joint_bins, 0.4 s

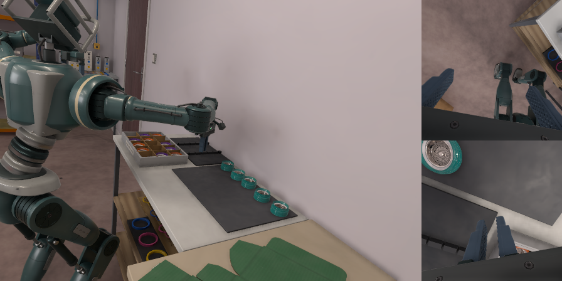R joints 88 68 -88 90 -90 90 -69, 470 -415 89, 0 0 -100, -100 -1 0, 16. L joints 140 64 -109 111 119 -107 47, 358 302 301, 0 0 -100, 0 -100 0, 110. Torso joints 315. Base. Camera -597 -900 499, 88 37 -30, 43 -89 15

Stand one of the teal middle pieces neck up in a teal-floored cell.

128 108 126 48 128 125 68 37 127 129 128 130 127 129 128 255 130 128 128 128
